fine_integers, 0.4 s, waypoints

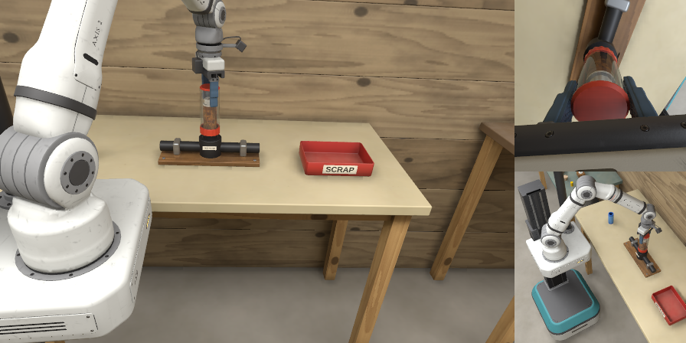R 307 488 190, -1 0 -100, 31 -95 0, 56. Base. Camera 302 -510 552, 13 85 -52, 99 -12 5
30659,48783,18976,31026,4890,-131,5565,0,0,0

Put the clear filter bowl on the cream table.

30616,48691,26824,31422,-693,-118,4589,17,0,0
